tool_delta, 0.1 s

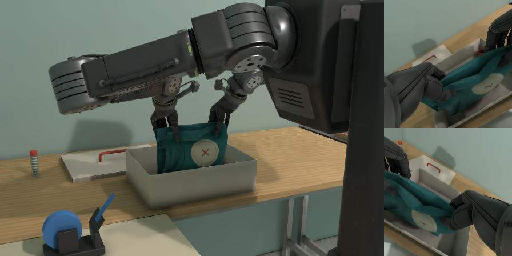R 67 309 1151, -19 96 -20, -39 11 91, 4, tips 14 31 104, 18 48 105, 3 47 105, -11 44 102, -23 44 92. L -47 309 1101, 28 96 1, 40 -10 -91, 5, tips 13 -30 105, 18 -48 105, 3 -47 104, -11 -43 103, -23 -43 92. Base. Camera 492, 0 25 97, 100 0 0

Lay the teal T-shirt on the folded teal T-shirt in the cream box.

R496496514501500500496t500513495i499492497m500497499r500499500l500500500 L496504514499500500495t501484494i499509497m500503499r501501499l500500500 B500500500
